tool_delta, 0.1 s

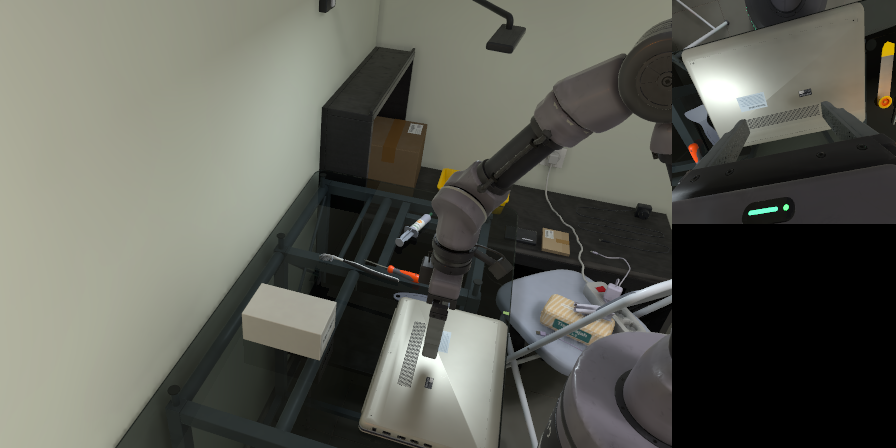R 216 701 708, -1 100 0, -30 0 -95, 110. Camera 818, 3 57 82, 100 -6 0

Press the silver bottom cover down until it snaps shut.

R486500469500501500500
